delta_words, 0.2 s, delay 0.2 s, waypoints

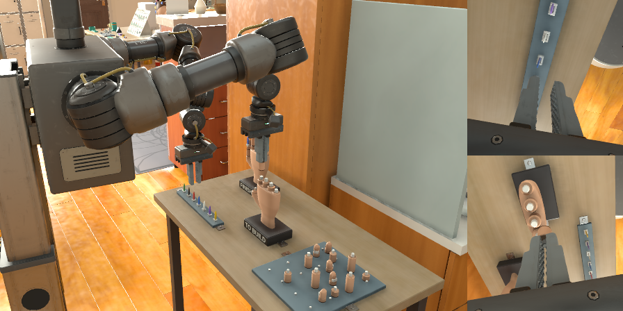R 75 504 1184, 0 100 -1, -86 0 -52, 5. L -130 643 1328, 0 100 0, -85 0 -53, 15. Base. Camera 749, 0 39 92, 100 1 0

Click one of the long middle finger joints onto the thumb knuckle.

R left 15 down 7 away 43 tipaway 0 close 5 L right 0 B501500501
